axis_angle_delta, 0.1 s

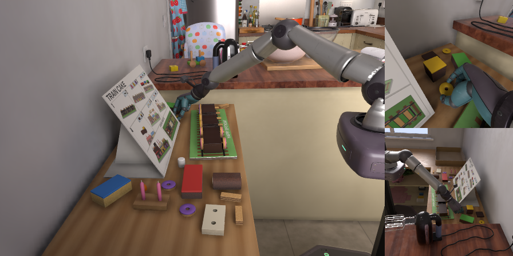R 765 -305 15, 38 32 -87, 66 -75 1, 23, tips 16 18 124, 15 68 125, 7 43 69, -10 41 61, -22 39 56. Base. Camera 355 858 494, 26 -88 -40, -96 -26 -4

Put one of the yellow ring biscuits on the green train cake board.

position: -0.6 0.1 1.5; rotation: -0.80 -0.22 0.55 7.2; gripper: 0.8; thumb: 0.0 0.6 -0.1; index: 0.1 -0.5 -0.1; middle: 0.0 0.1 -0.1; ring: 0.0 0.1 -0.1; little: 0.0 0.1 -0.1
